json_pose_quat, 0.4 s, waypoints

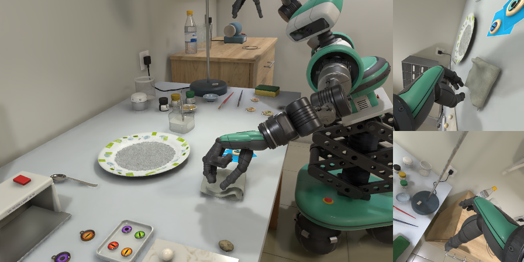R 521 28 323, 0 0 -100, 100 0 0, 96, tips 15 -12 123, 21 106 124, 4 106 125, -13 107 122, -28 104 102. L 378 895 43, 29 51 -81, -95 20 -22, 13, tips 15 -33 124, 24 -61 125, 6 -61 125, -10 -40 66, -21 -39 59. Camera 210 1420 414, 35 -84 -42, -93 -37 -3
{"right": {"position": [0.521, 0.028, 0.323], "rotation": [0.000, -0.707, -0.707, 0.000], "gripper": 0.096, "thumb": [0.015, -0.012, 0.123], "index": [0.021, 0.106, 0.124], "middle": [0.004, 0.106, 0.125], "ring": [-0.013, 0.107, 0.122], "little": [-0.028, 0.104, 0.102]}, "left": {"position": [0.378, 0.895, 0.043], "rotation": [0.295, -0.623, 0.717, 0.102], "gripper": 0.013, "thumb": [0.015, -0.033, 0.124], "index": [0.024, -0.061, 0.125], "middle": [0.006, -0.061, 0.125], "ring": [-0.010, -0.040, 0.066], "little": [-0.021, -0.039, 0.059]}}

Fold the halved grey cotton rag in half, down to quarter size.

{"left": {"position": [0.371, 0.898, 0.036]}}
